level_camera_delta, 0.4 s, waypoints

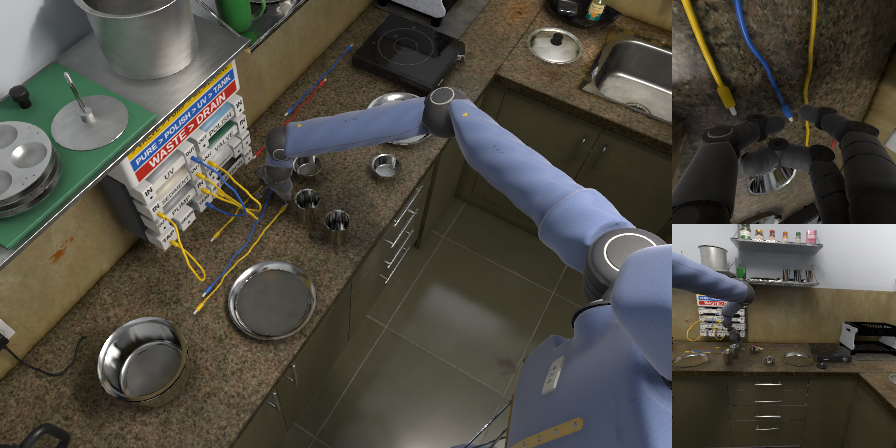R -188 1459 1111, -14 89 43, -67 -41 62, 0, tips 0 -10 169, 15 29 178, -15 -26 119. Base. Camera 1502, 0 83 55, 100 0 0

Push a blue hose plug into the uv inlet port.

R499504504t500500500i500500500m500500501 B500500500
